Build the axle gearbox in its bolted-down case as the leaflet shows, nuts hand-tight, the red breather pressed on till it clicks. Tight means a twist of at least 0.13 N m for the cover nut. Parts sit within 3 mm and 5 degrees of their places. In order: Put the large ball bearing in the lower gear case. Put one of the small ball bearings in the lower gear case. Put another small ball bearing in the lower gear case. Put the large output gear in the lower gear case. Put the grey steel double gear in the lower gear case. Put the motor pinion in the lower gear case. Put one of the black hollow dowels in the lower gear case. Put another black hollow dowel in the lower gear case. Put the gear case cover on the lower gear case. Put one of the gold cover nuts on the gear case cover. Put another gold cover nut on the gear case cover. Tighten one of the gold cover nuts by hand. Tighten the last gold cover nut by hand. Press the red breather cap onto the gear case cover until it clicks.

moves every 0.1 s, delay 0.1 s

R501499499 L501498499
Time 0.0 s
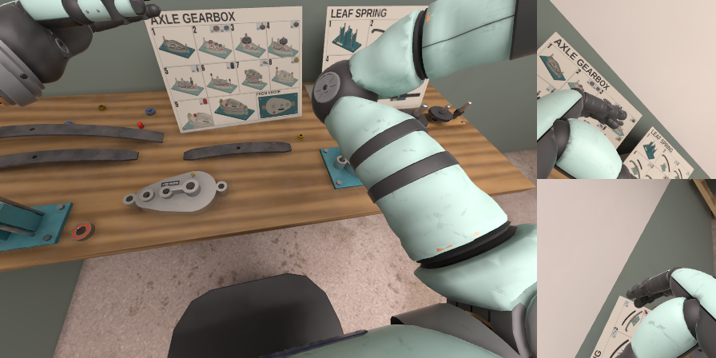C559 R581493327474510596596515525081t513490603i518589604m503590605e528538307 L467515309594490533530478407081t513510603i518411604m503411605e376558258 E489546

E489497
E464489
E433479
E410471
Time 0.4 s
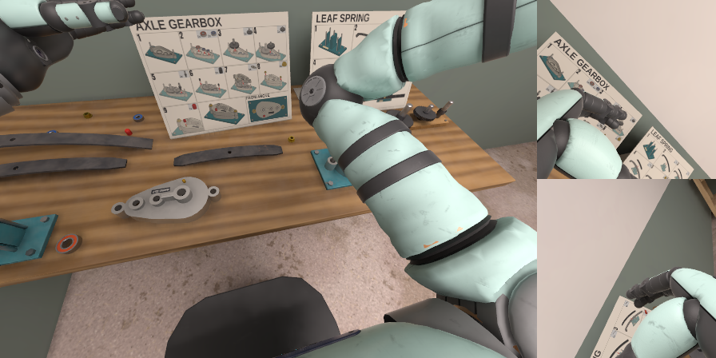C556 R568494336462510592592515536081t513490603i518589604m503590605e517539309 L457516304589490544541477412081t513510603i518411604m503411605e374559242 E481544

E405470
L501499499 E423476
hold
hold
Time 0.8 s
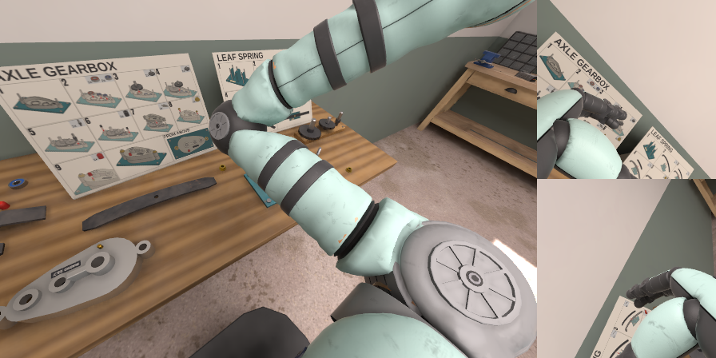C547 R527498352433510574574515565081t513490603i518589604m503590605e488543310 L433520285569490572569478431081t513510603i518411604m503411605e376563198 E461538

hold
hold
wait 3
E504500
E521500
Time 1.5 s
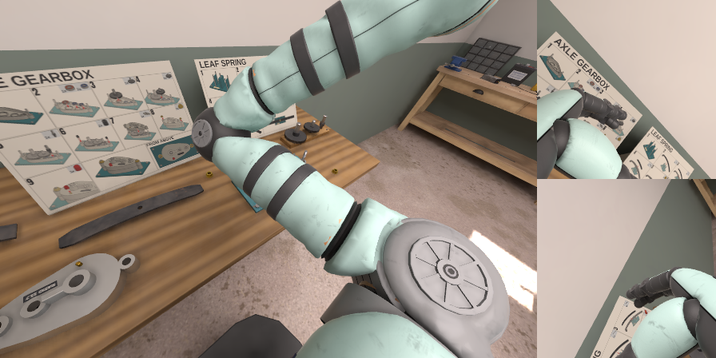C547 R524498353431510572573515567081t513490603i518589604m503590605e486543310 L432520283567490573570477432081t513510603i518411604m503411605e376563195 E460537

E548500
E580500
E609500
E633500
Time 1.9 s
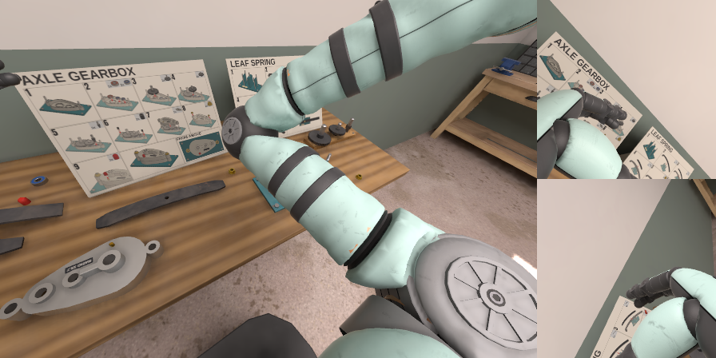C548 R552497343449510586586515549081t513490603i518589604m503590605e506542310 L447519296582490556553478418081t513510603i518411604m503411605e373562223 E473537

E648500
E654500
E649500
E635500
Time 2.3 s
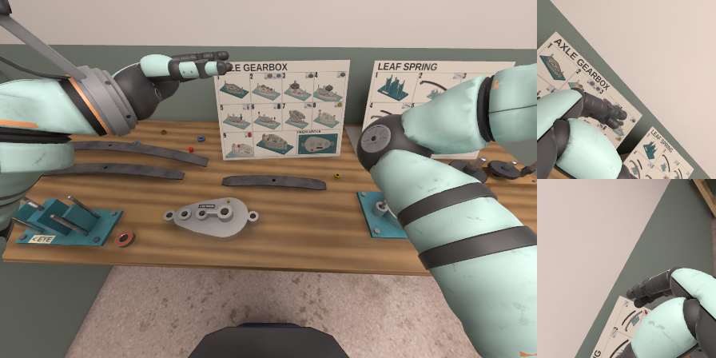C550 R611496287509510599598515489081t513490603i518589604m503590605e554541287 L498518311599490497495477403081t513510603i518411604m503411605e395561295 E510537

E612500
E582500
E548500
hold
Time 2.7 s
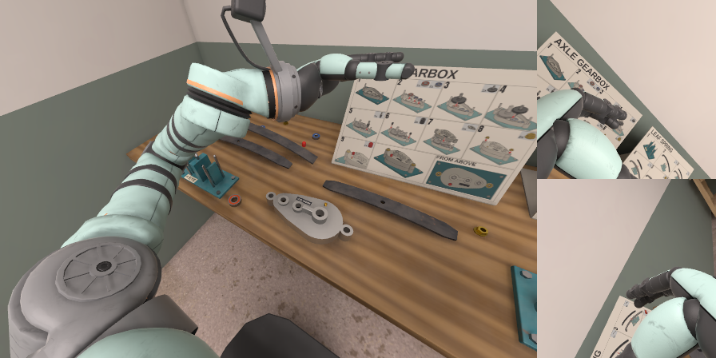C547 R627497228553510584583515446081t513490603i518589604m503590605e576542254 L537519301587490453452478415081t513510603i518411604m503411605e438562333 E537537

hold
hold
hold
hold
hold
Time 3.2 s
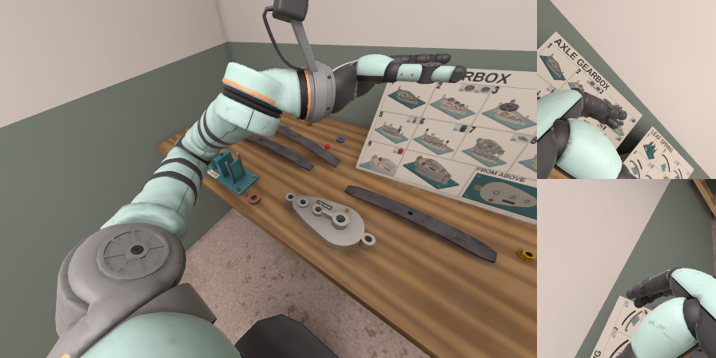C546 R627497222557510582580515442081t513490603i518589604m503590605e577542251 L540519299585490449448477418081t513510603i518411604m503411605e443562336 E540537

E498500
E482502
E453504
E420508
E395510
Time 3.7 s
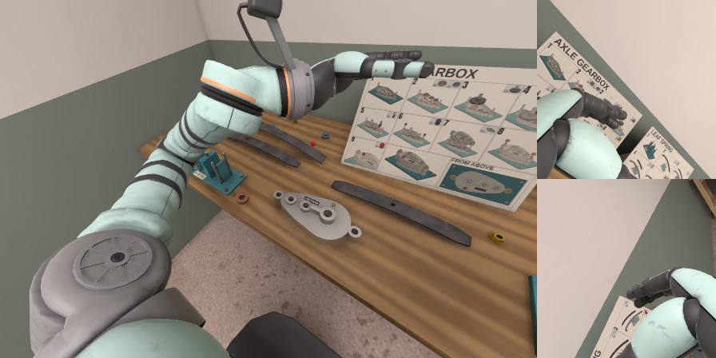C549 R626496244543510590588515456081t513490603i518589604m503590605e572541264 L528519305592490463462478410081t513510603i518411604m503411605e426561326 E531538

E385512
E394511
E420508
hold
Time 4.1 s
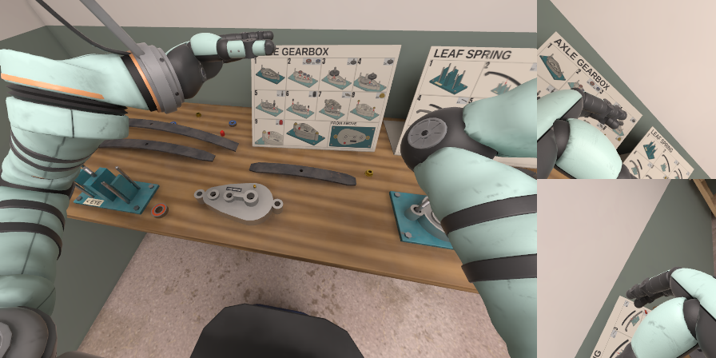C554 R604495300499510600599515499081t513490603i518589604m503590605e547540294 L489517312599490507505477403081t513510603i518411604m503411605e389560286 E504541

hold
hold
hold
hold
hold
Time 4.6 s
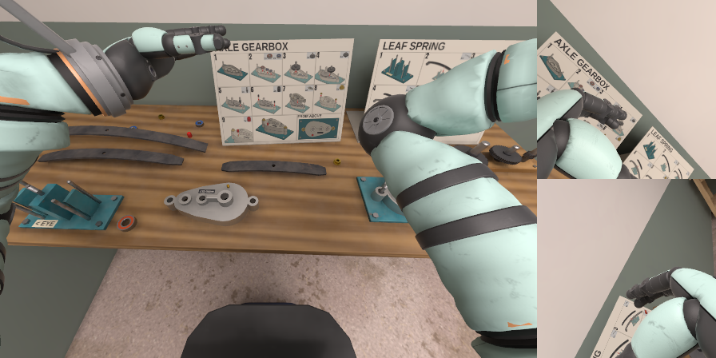C554 R599495307493510599599515506081t513490603i518589604m503590605e542540297 L484517311599490514511477403081t513510603i518411604m503411605e385560279 E500541

hold
R500497498 L500497498
R500491496e501497498 L500491497e500493497
R501483495501500500500e501491494 L501482496501500500500e500485494
R501476495e501487492 L501475495e501479492
R501473496e502485492 L501473496e501476492
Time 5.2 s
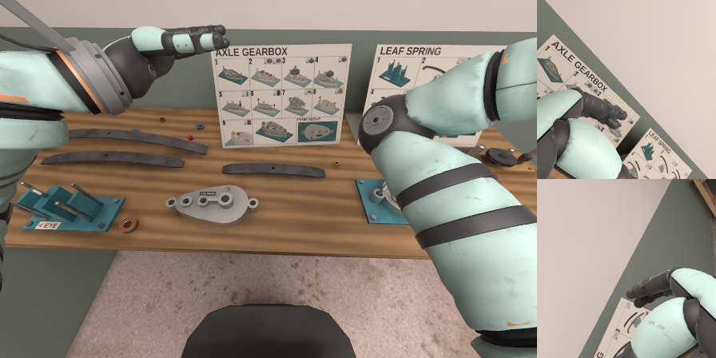C553 R599494308493509599599515506081t513490603i518589604m503590605e543539297 L484517313598490514511478403081t513510603i518411604m503411605e385558279 E500541

R501473498e502485492 L501474498e501476493
R501478500e502489492 L501478500e502481493
R500480501e502490492 L500480501e502483493
R500480500e502489493 L500479501e502482494
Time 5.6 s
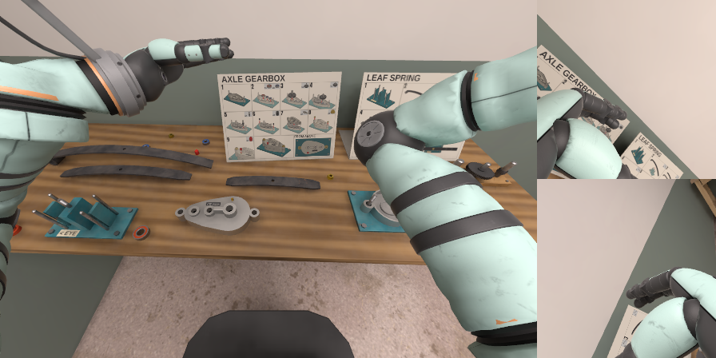C550 R599496314493509599599515506081t513490603i518589604m503590605e543544301 L484518319599490514511478403081t513510603i518411604m503411605e385560282 E500541

R501481499e502489493 L501480500e502483495
R501481500e502489493 L501481499e503484495
R501481500e502490493 L500481500e502485494
R501486501e502494493 L500486500e502488493
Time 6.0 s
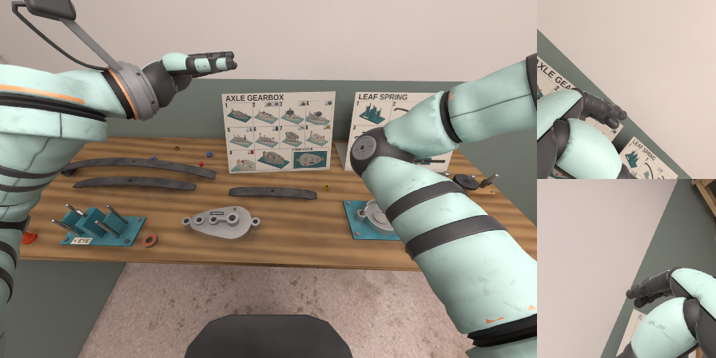C548 R599498320493509599599515506081t513490603i518589604m503590605e544548302 L484520324599490514511478403081t513510603i518411604m503411605e386562284 E500541

R500493501e501499495 L501493500e502494495
R500498500499500500500e501502498 L501498501499500500500e502500498
hold
R501498500
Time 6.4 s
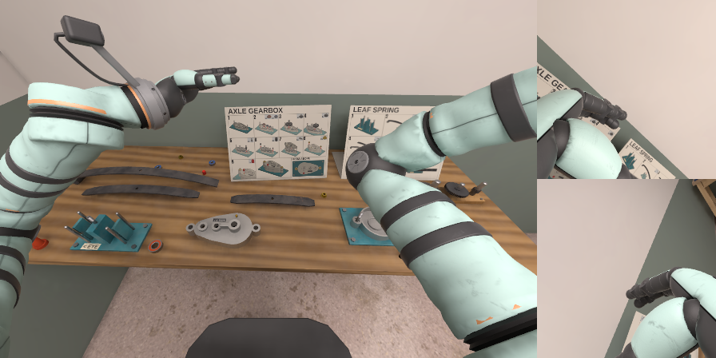C546 R599501323493510599599515506081t513490603i518589604m503590605e545554304 L484523328599490514511478403081t513510603i518411604m503411605e387567286 E500541

hold
hold
R501497497501500499500
R502495500502500496500
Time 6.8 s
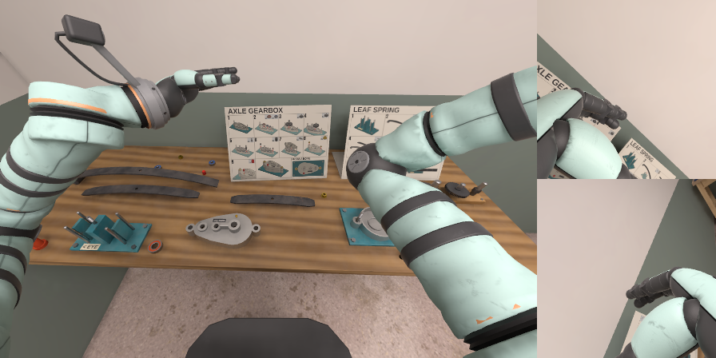C546 R599501323493510599599515506081t513490603i518589604m503590605e545553303 L484523328599490514511477403081t513510603i518411604m503411605e387567285 E500541

R504491504503499490500e519516501
R503489509503498483500e532525500
R500489514503496476500e542535496
R492493520503493471500e552542489
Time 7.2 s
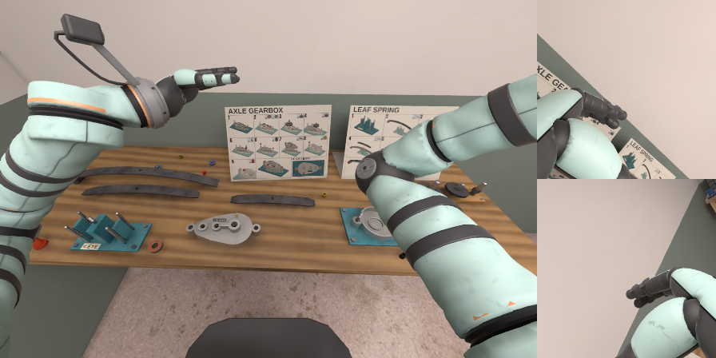C546 R600497327493508599600495508081t513490603i518589604m503590605e557563303 L484523328599490514511477403081t513510603i518411604m503411605e387566285 E500541

R481502526500488467500e561547479
R470521533495482464500e567548468
R461544536489476466500e570545456
R457570534482471470500e569538446 L500499498
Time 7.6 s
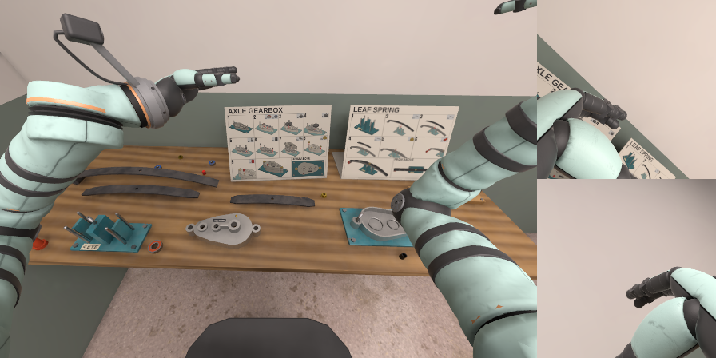C546 R590504340480522596581449529081t513490603i518589604m503590605e584583289 L484523327599490514511477403081t513510603i518411604m503411605e386566285 E500541

R458594525476468477500e566529438
R464611511472469485500e560518434
R473616495469472492500e552506435
R482611481468476499500e543496439
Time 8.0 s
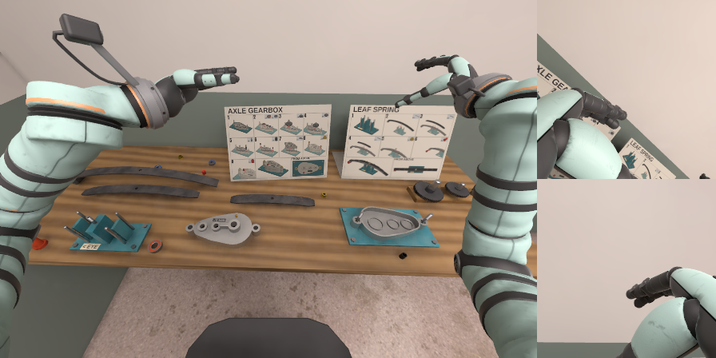C546 R572548349455562564542451576081t513490603i518589604m503590605e609591261 L484523327599490514511477403081t513510603i518411604m503411605e386566285 E500541

R490597471470482504500e534489448
R496579467473487505500e527486458
R499559470478492505500e519486470
R501537478486496504500e512489481
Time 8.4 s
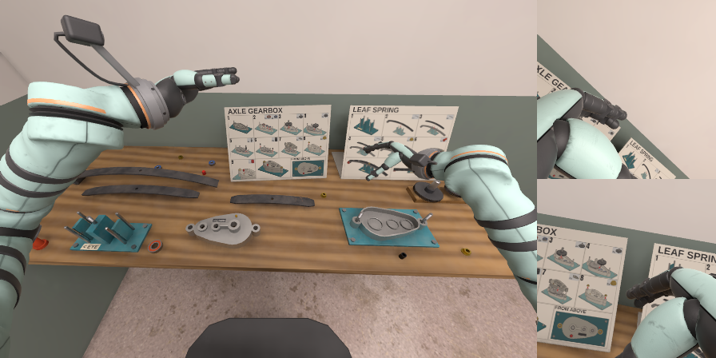C546 R567589336440577522523490597081t513490603i518589604m503590605e620587242 L484523328599490514511477403081t513510603i518411604m503411605e386567286 E500541

R501517488493498502500e506494491
R500505496497499501500
hold
R499498499
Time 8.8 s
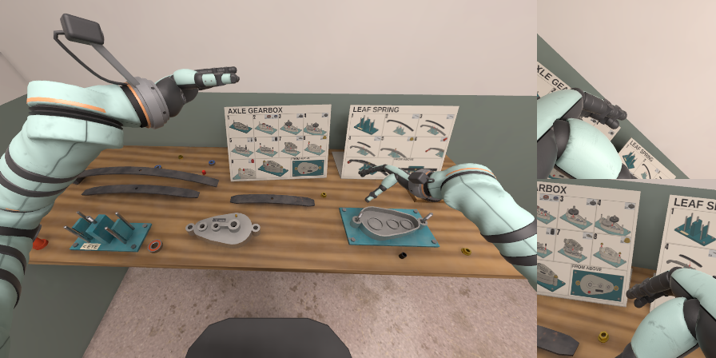C546 R568596332437576514521500598081t513490603i518589604m503590605e621586239 L484523328599490514511477403081t513510603i518411604m503411605e386567285 E500541

hold
hold
hold
R499497498
hold
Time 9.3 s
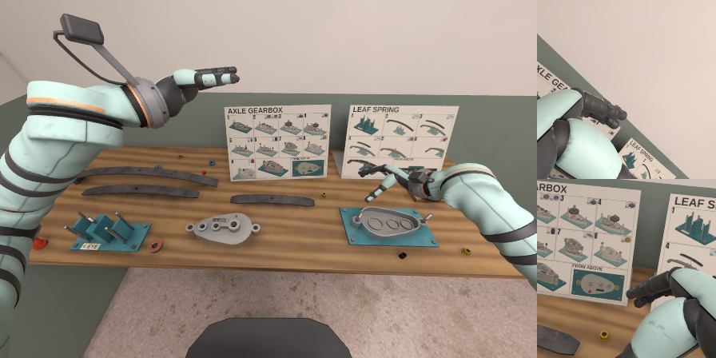C546 R567596332437576513521500598081t513490603i518589604m503590605e621585239 L484523328599490514511477403081t513510603i518411604m503411605e386567285 E500541

R499497498
hold
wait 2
Lm500503500
Li498500500m500520498
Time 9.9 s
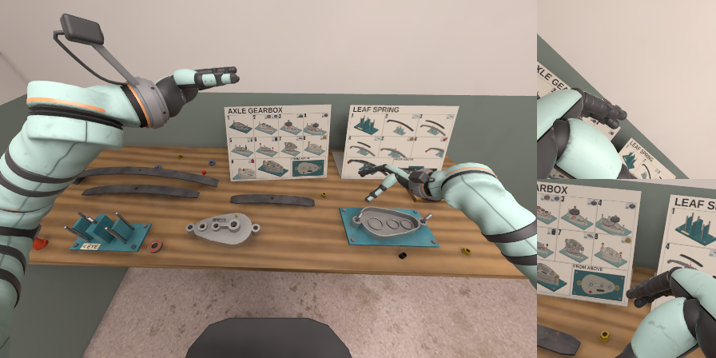C546 R567595331437576513521500598081t513490603i518589604m503590605e622585239 L484523328599490514511477403081t513510603i518411604m503411605e386567285 E500541

Li496500500m500543483
Li496500500m501547463
Li497500500m502529463
Lm501511477
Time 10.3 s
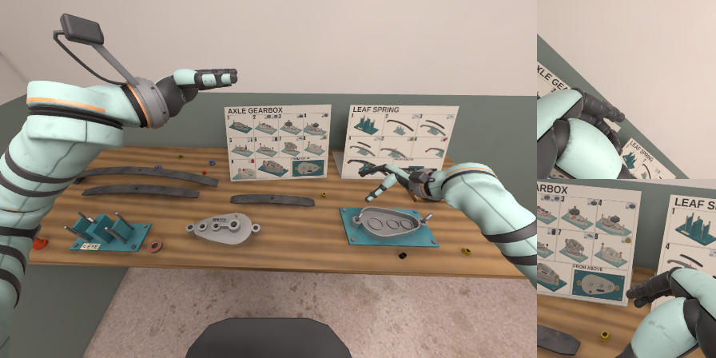C546 R567595331437576513521500598081t513490603i518589604m503590605e622585239 L484523328599490514511477403062t513510603i514411604m505461573e386567285 E500541

hold
Lm500501495
hold
Rm500497500
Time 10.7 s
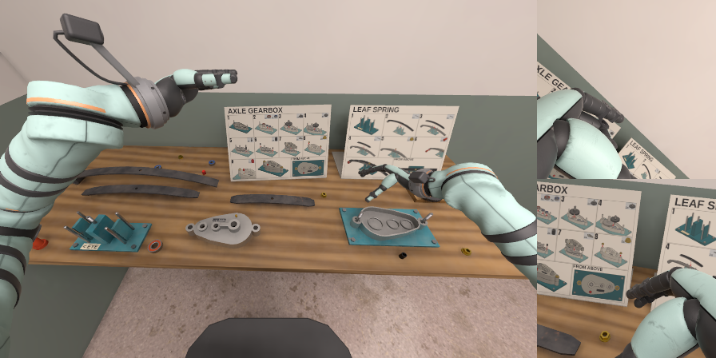C546 R567595331437576513521500598081t513490603i518589604m503590605e622585239 L484523328599490514511477403061t513511603i513411604m505463563e386567285 E500541

Ri498500500m500480498
Ri496500500m500457484
Ri496500500m501453463
Ri497500500m502470463
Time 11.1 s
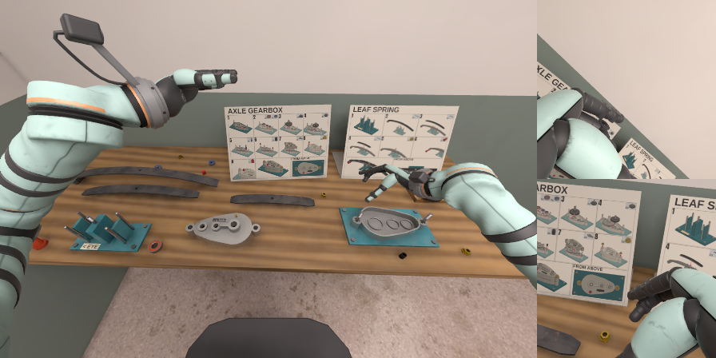C546 R567595331437576513521500598066t513490603i514589604m504548589e622585239 L484523328599490514511477403061t513511603i513411604m505463562e386567285 E500541

Rm501489476
hold
Rm500499495
L499499499
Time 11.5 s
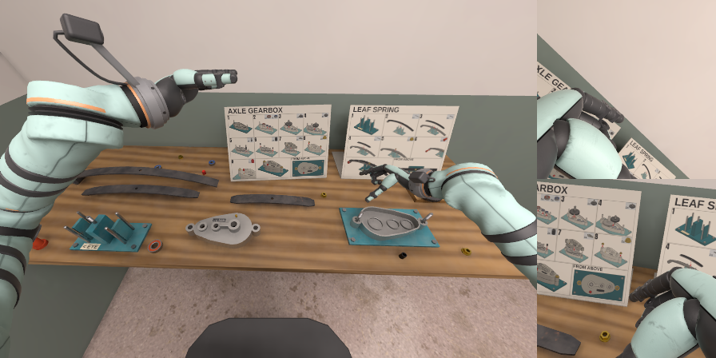C546 R567595331437576513521500598061t513489603i513589604m505537565e622585239 L484523328599490514511477403061t513511603i513411604m505463562e386567285 E500541

L491510500497500501500
L480525501492500503500
L470536502488501506500
L465542503486502509500
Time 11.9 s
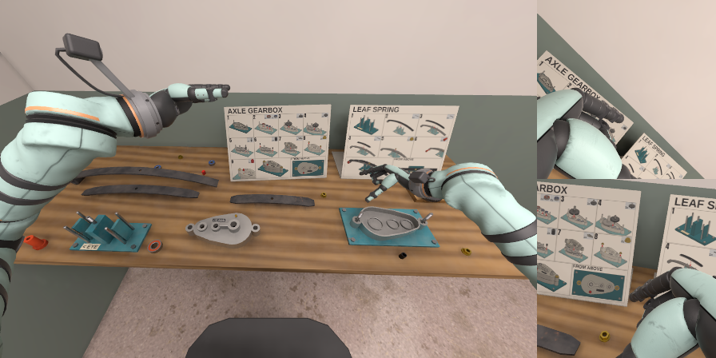C546 R567595331437576513521500598061t513489603i513589604m505537562e621585239 L476534329599497514512468406061t513511603i513411604m505463562e378567276 E500541

L464543503487503512500
R500499499 L465544504489503516500e481485470
L466544505491503520500e486487477
L467543504494504522500
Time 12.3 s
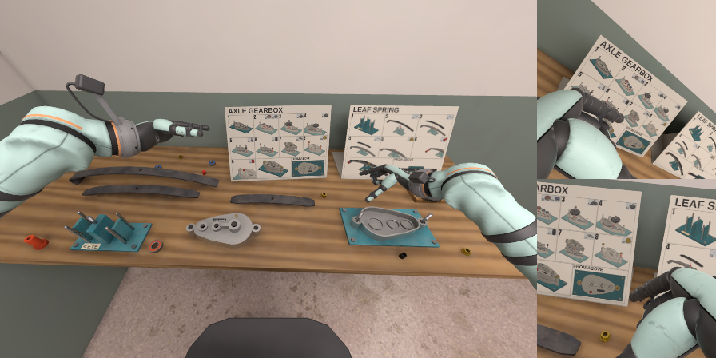C546 R567596331437576513521500598061t513489603i513589604m505537562e622585239 L461555331597522509518456412061t513511603i513411604m505463562e369562263 E500541

L468542504498506523500
L469540504502506523500
L470538503505506523500
L472537502508507522500
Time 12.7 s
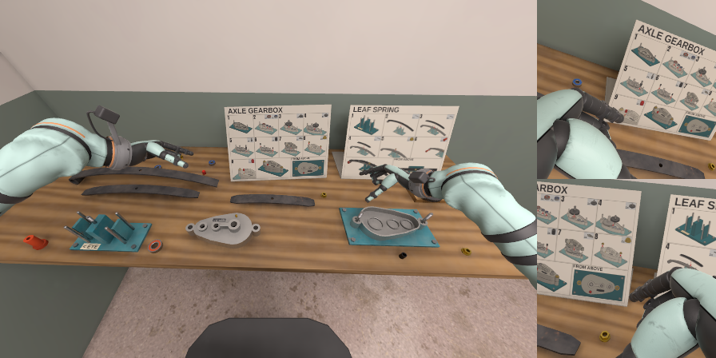C546 R567596331437576513521500598061t513489603i513589604m505537562e622585239 L447574334585553502523466409061t513511603i513411604m505463562e366559257 E500541

L474535502511507520500
L475534502514508519500e499516487
L477531502515508516500e499520484
L480528501514507512500
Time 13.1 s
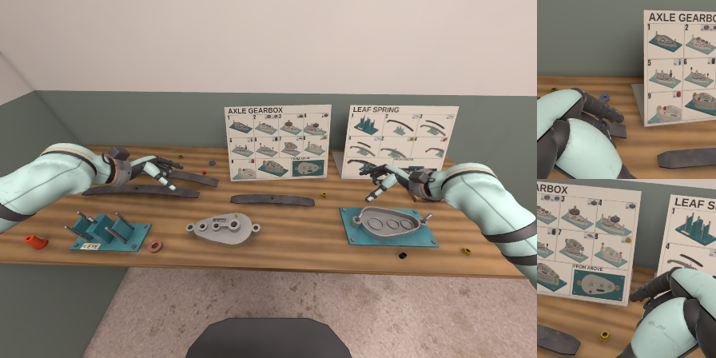C546 R567596331437576513521500598061t513489603i513589604m505537562e622585239 L435591336568573506518491402061t513511603i513411604m505463562e365565251 E500541

L487517499509504508500
L495505499
hold
hold
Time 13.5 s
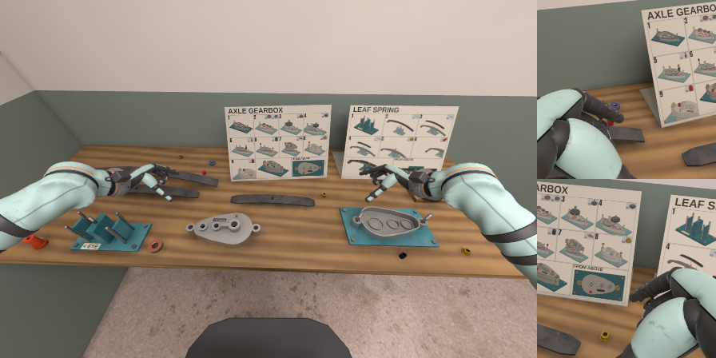C546 R567596331437576513521500598061t513489603i513589604m505537562e622585239 L431596336563577509514500401061t513511603i513411604m505463562e365568248 E500541

hold
hold
L500497498
hold
L501497498
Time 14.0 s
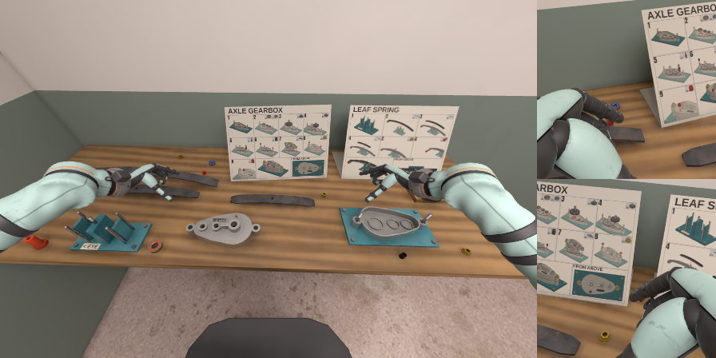C546 R567596331437576513521500598061t513489603i513589604m505537562e622585239 L431595336563577509515500401061t513511603i513411604m505463562e365568248 E500541

hold
hold
hold
B503504500
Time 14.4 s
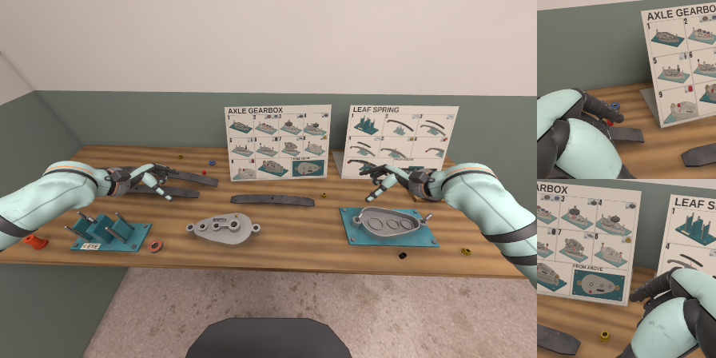C546 R567596331437576513521500598061t513489603i513589604m505537562e622585239 L432595336563577509515500401061t513511603i513411604m505463562e364568248 E500541

B509514498
B516526497
L493502503 B522537496
B528545495
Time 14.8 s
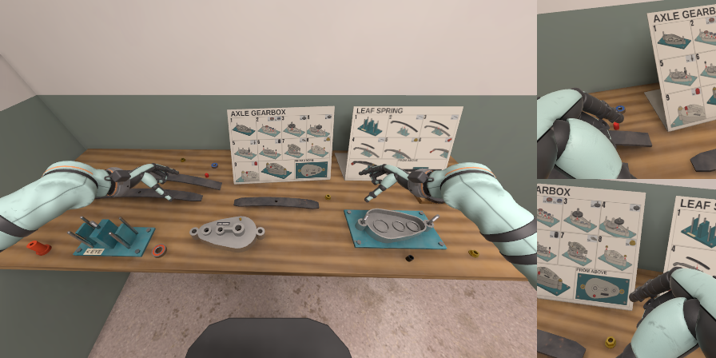C546 R566596332436576514521500598061t513489603i513589604m505537562e619585241 L430594336563577510515500401061t513511603i513411604m505463562e362568249 E500541

B530549495
B530549495
B528546495
B524539495
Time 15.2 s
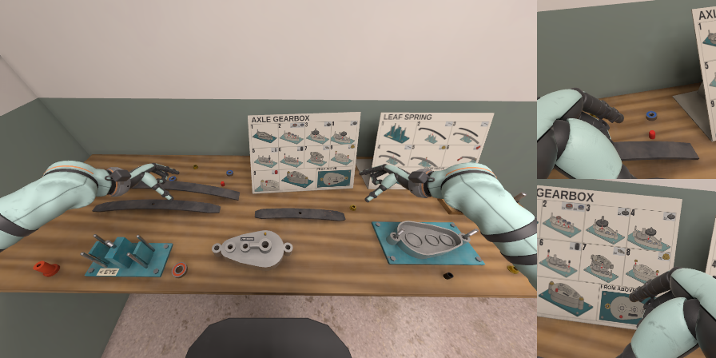C547 R568595331437577513521500598061t513489603i513589604m505537562e623585238 L432595336564577509515500401061t513511603i513411604m505463562e366568247 E500541

B518529496
B511517498
hold
hold
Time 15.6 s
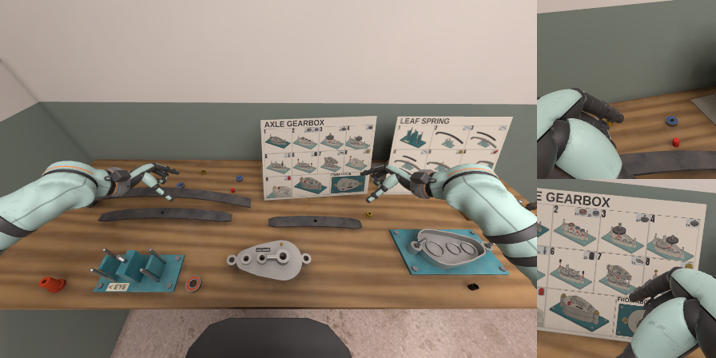C547 R569595331437577513521500598061t513489603i513589604m505537562e624585237 L433595335564577509515500401061t513511603i513411604m505463562e366567246 E500541

L504497497
hold
hold
hold
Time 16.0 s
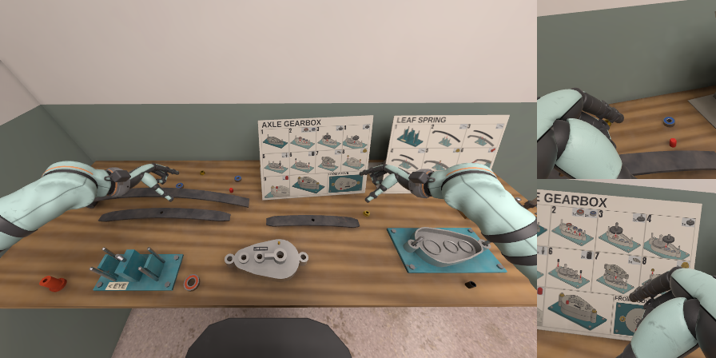C546 R567596332437576513521500598061t513489603i513589604m505537562e621585239 L431595336563577509515500401061t513511603i513411604m505463562e364568248 E500541

hold
hold
hold
hold
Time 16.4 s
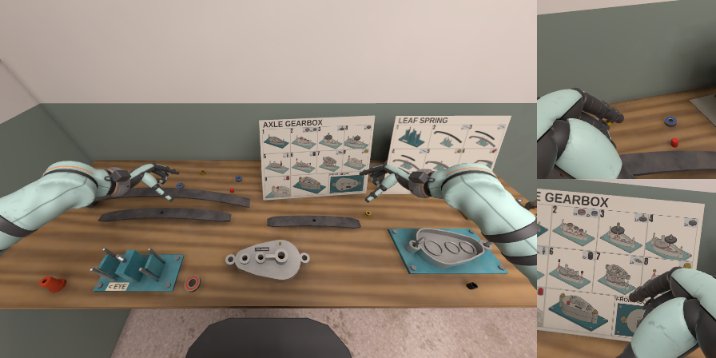C546 R567595331437576513521500598061t513489603i513589604m505537562e622585239 L432595336563577509515500401061t513511603i513411604m505463562e364568248 E500541

R481502493t500504501i500496501
R461506487499500499500t500510501i500491501
R449509482499499498500t500511501i500487501e486517515
R442510479t500507501i500497501e479524519
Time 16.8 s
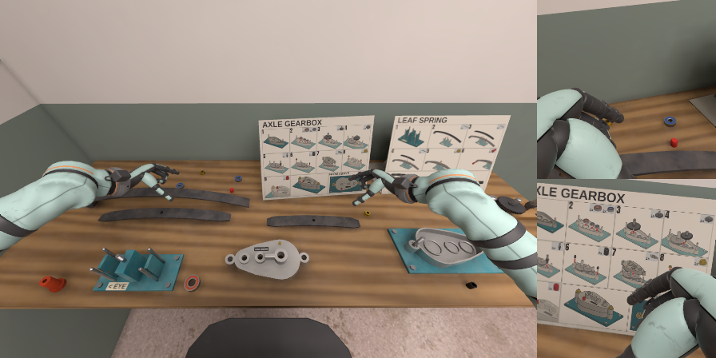C546 R553599327438578512520501598048t513498605i513580605m505537562e618590243 L432595336563577509515500401061t513511603i513411604m505463562e364568248 E500541

R440510479499499499500t500511501i500489501m500500499e473526522
R441509479t500502500i500497500m501500500e467526524
R441509479t500502499i500499499e462528524
R440511478499499499500t500499499i500503499m500500501e456528523
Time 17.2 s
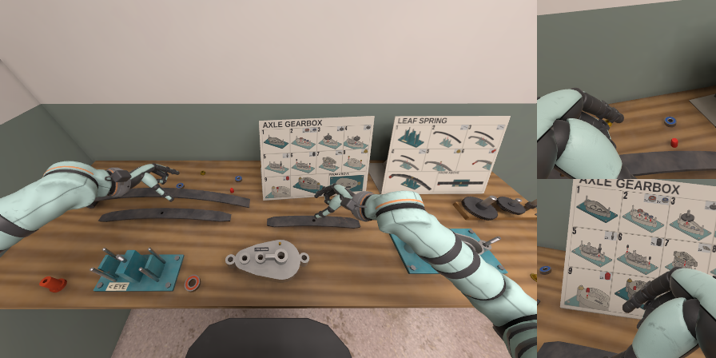C546 R526604319439578511520501598039t513504605i513574606m505537562e605602253 L432595336563577509515500401061t513511603i513411604m505463562e365568248 E500541

R440510478t500514499i500486499m500500499e451527520
R441509479t500501500i500498500m499500500
R444510479500499500500
R450509480500498499500m500500501
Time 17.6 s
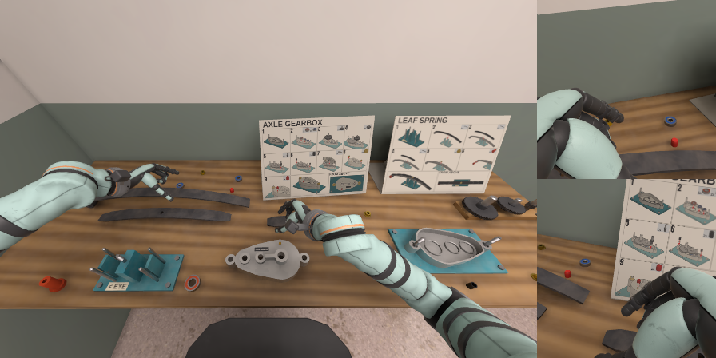C546 R500609311440579510519502598033t513508605i513571605m505537562e582613260 L432595336563577509515500401061t513511603i513411604m505463562e365568248 E500541

R460507483
R469505487e472506502
R475504489e478503502
R478504489e480503500
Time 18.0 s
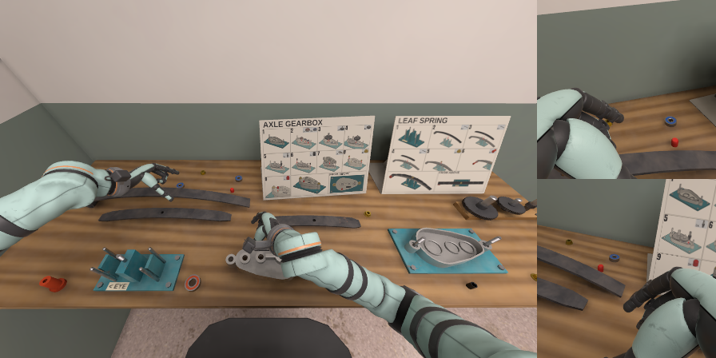C546 R484612305440580509518502598037t513505605i513573605m505537563e568617261 L432595336563577509515500401061t513511603i513411604m505463562e365568248 E500541

R479504489499499500500
R478504489
R478505488
R479505487
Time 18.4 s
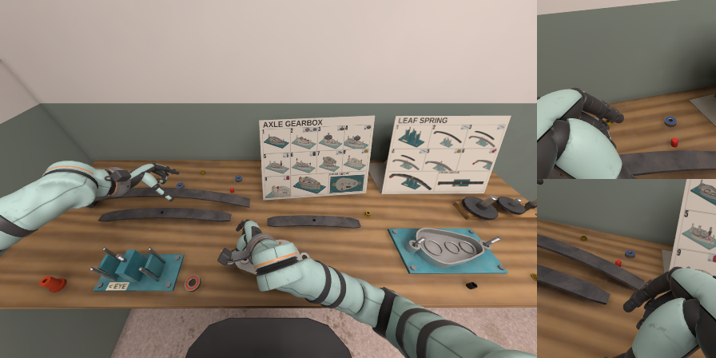C546 R474615301441580508517503598037t513505605i513573605m505537563e559618260 L432595336563577509515500401061t513511603i513411604m505463562e365568248 E500541

R480505487501499500500e485500499
R481506487e486499500
R482507486e487501498
R482508485e487501496
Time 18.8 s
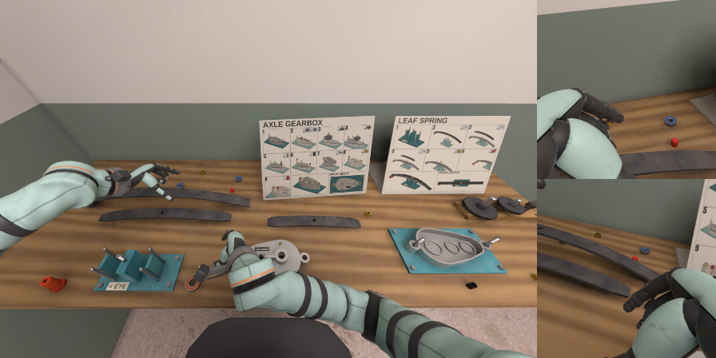C546 R465618295441580509517502599037t513505605i513573605m505537563e552619259 L432595336563577509515500401061t513511603i513411604m505463562e365568248 E500541

R484509484501500501500
R486511482
R488512481501499501500
R491512483501500502500
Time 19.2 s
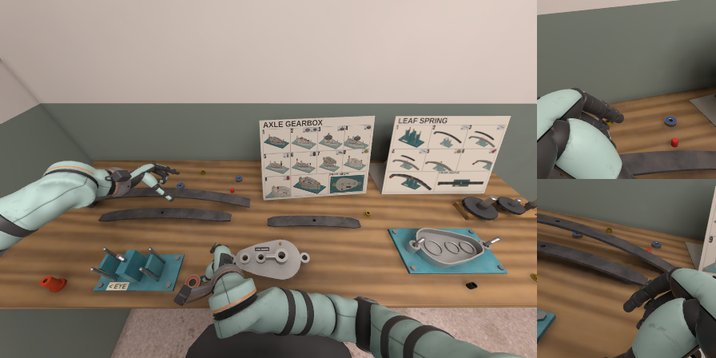C546 R458624288440579510516500599037t513505605i513573605m505537563e548620256 L432595336563577509515500401061t513511603i513411604m505463562e365568248 E500541

R496508490501500501500
hold
R501499499
hold
hold
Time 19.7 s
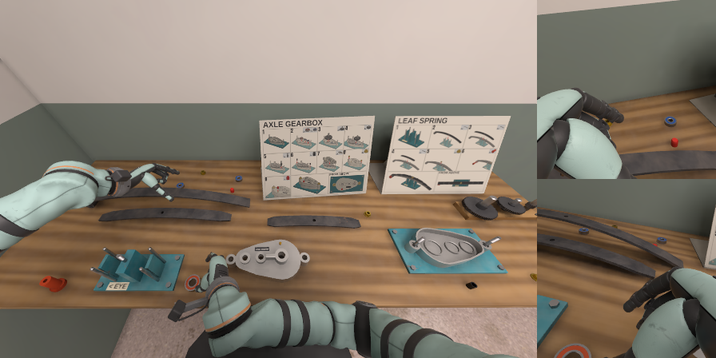C546 R456626286439579510516500599037t513505605i513573605m505537563e548620255 L432595336563577509515500401061t513511603i513411604m505463562e365568248 E500541

hold
hold
R502499499
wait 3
R493511498t500503500i500498500e497498504
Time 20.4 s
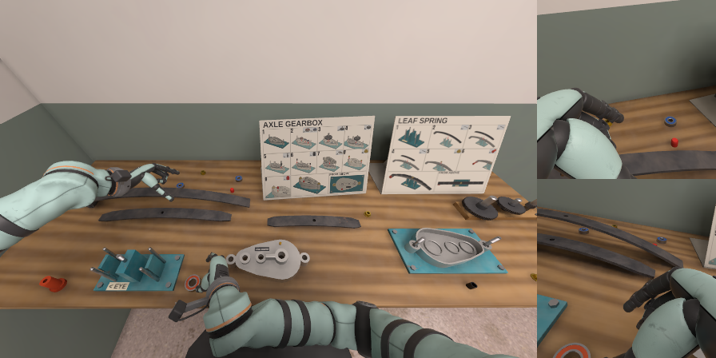C546 R456626286439579510516500599037t513505605i513573605m505537563e548620255 L432595336563577509515500401061t513511603i513411604m505463562e365568248 E500541

R486523496t500509500i500492500m500500498e493497505
R483526496t500504500i500497500m500500499e491497504
R482525496t500499500i500501500m500500501e489495508
R485521498499500500500m500500501e489491515
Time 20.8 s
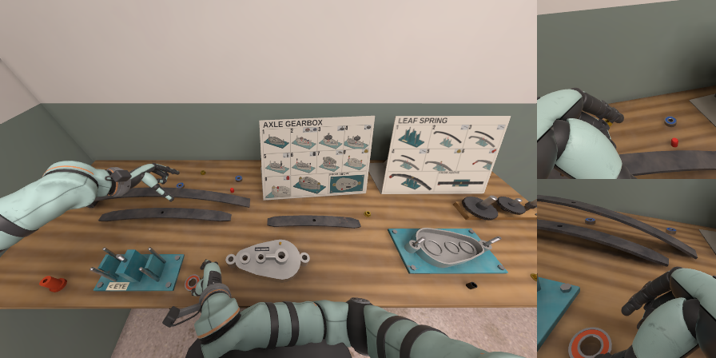C546 R449638285439579511516499599031t513510605i513570605m505537562e545619257 L432595336563577509515500401061t513511603i513411604m505463562e365568248 E500541

R488516500e490490516
R494508500e494494510
hold
hold
